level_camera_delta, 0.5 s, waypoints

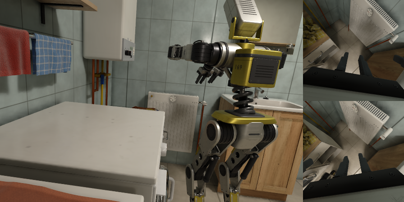R 488 138 1514, -37 88 31, 64 0 76, 31. L 368 138 1409, -26 85 45, 87 0 50, 32. Base. Camera 1120, 2 22 98, 100 -8 0

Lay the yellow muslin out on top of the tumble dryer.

R499500499 L499500500 B500500650
